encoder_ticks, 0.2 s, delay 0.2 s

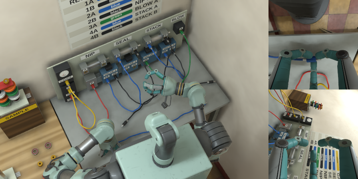R joints 5 10 13 121 106 -79 -11, 478 -137 322, 59 81 0, 22 -17 96, 29, tips 0 -23 133, 19 11 132, -19 11 133. L joints 34 28 -69 111 81 -119 54, 351 104 32, 1 0 -100, -55 84 0, 13, tips 0 15 129, 12 -3 129, -15 -7 131. Torso joints 510. Base. Camera -330 243 1761, 47 -19 -86, -39 -92 -1
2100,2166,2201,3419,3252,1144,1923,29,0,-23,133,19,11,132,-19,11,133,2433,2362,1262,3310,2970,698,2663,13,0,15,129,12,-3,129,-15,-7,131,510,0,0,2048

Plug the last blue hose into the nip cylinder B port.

2094,2162,2201,3425,3250,1144,1923,29,0,-23,132,20,11,133,-20,11,133,2530,2338,1274,3361,3051,633,2590,0,0,12,128,5,-5,126,-4,0,123,510,0,0,2048
